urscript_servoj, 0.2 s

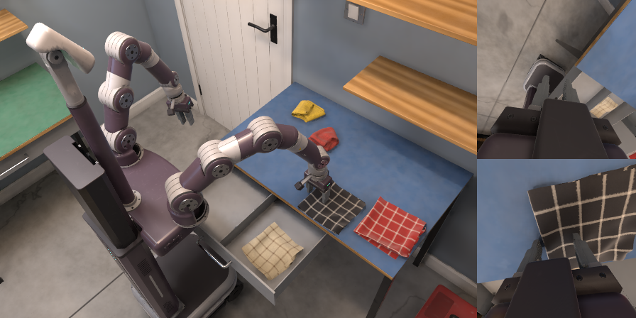R joints 25 49 15 79 -1 34 -25, 497 -397 784, 5 -3 -100, -1 -100 3, 64. L joints 9 21 0 135 20 23 -2, 366 205 894, 8 -12 -99, 42 -90 14, 30. Torso joints 637. Base. Camera -265 -894 2066, 41 51 -76, 71 -70 -9
servoj([0.4427, 0.8608, 0.2548, 1.3791, -0.0107, 0.5878, -0.4292]) # right
rq_move(82) # right
servoj([0.1523, 0.3599, -0.0060, 2.3485, 0.3462, 0.3987, -0.0331]) # left
rq_move(174) # left
set_torso([0.637])
set_base([0.000, 0.000, 0.0000])

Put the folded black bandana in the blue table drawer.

servoj([0.4427, 0.8642, 0.2585, 1.3796, -0.0109, 0.5790, -0.4292]) # right
